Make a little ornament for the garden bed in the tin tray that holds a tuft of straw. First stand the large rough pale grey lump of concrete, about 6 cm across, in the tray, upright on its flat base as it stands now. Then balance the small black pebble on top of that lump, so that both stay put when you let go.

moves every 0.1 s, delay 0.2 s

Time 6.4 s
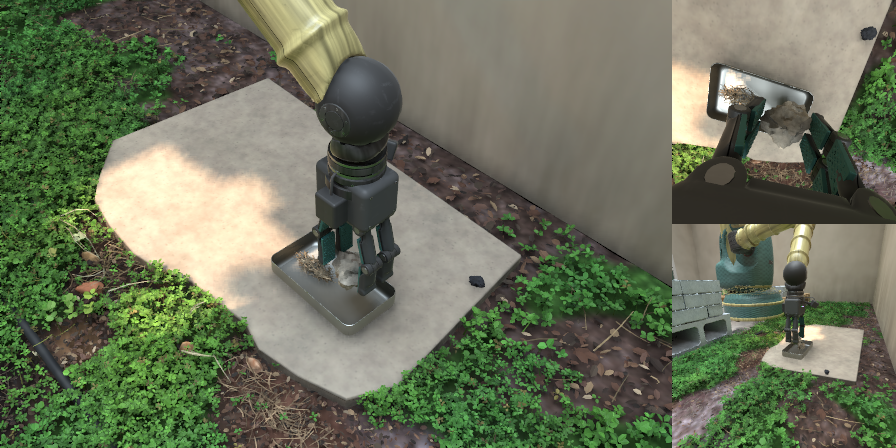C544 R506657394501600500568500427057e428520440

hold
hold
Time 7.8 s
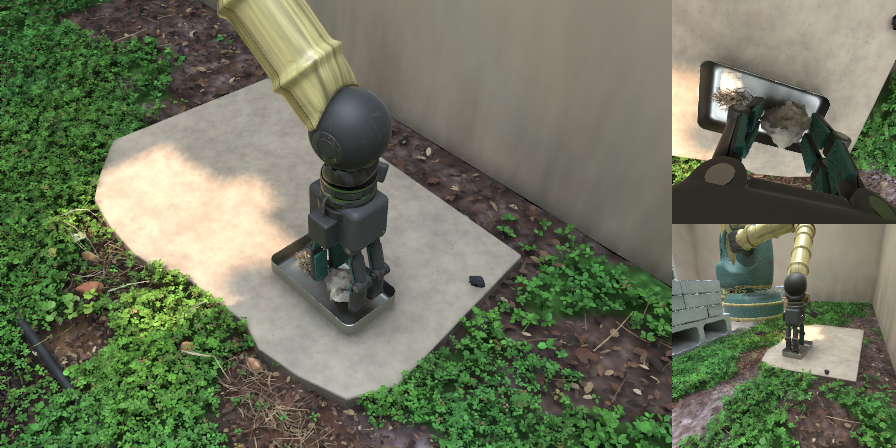C544 R506666394500600500568500427057e429526439

R500504500
R500504501
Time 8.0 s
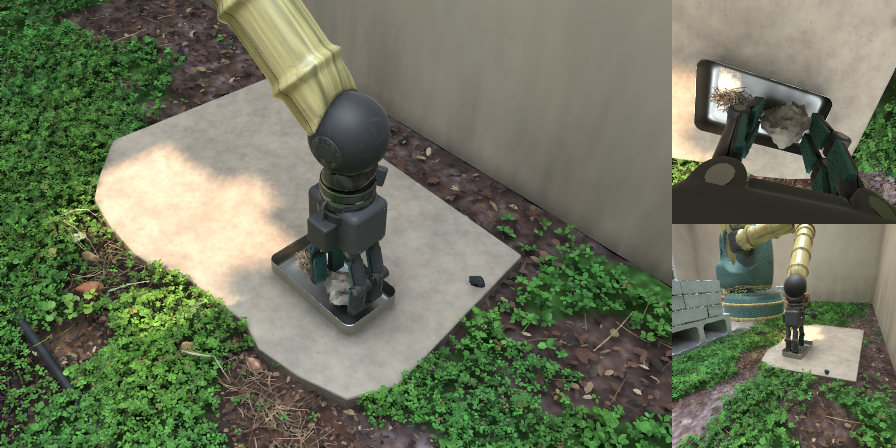C544 R506667394500600500568500427057e429527439

R500504500
R501504500
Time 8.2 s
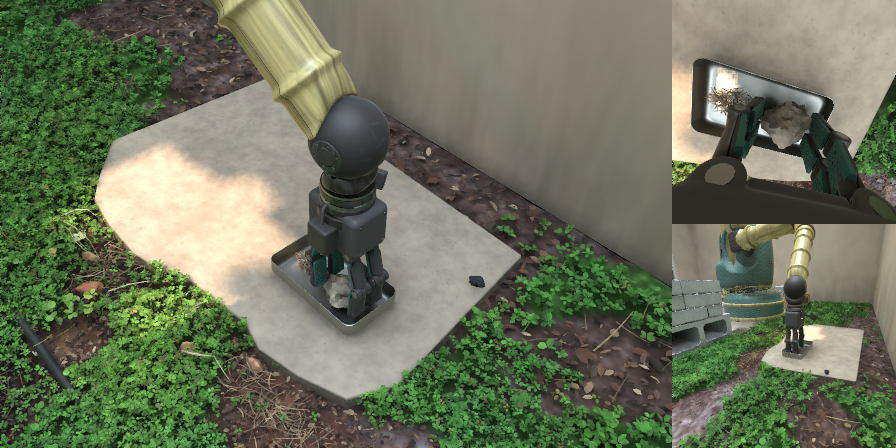C544 R505668394500600500568500427057e429528439

R500499500
hold
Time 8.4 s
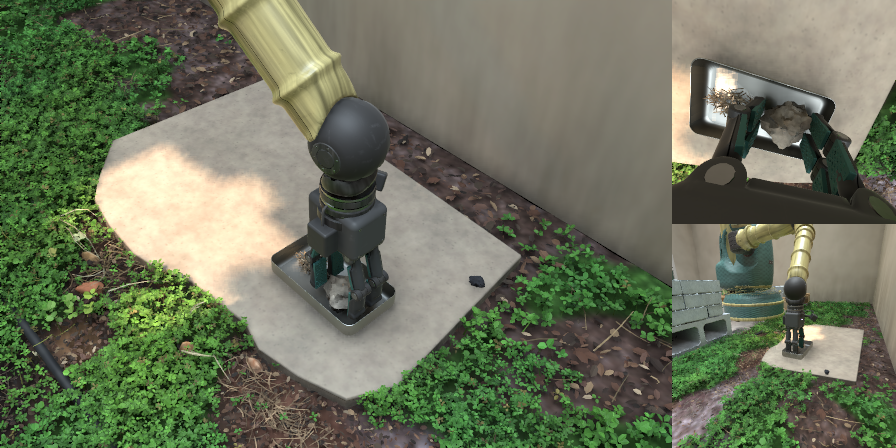C544 R506668394500600500568500427057e429528439

hold
hold
